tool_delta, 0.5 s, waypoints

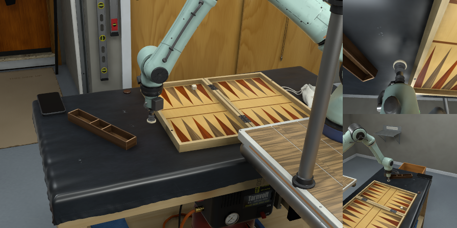R -45 631 1156, 0 100 0, 78 0 62, 0. Camera 670, 1 46 89, 100 -3 0

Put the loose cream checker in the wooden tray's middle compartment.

R519473478500500500500
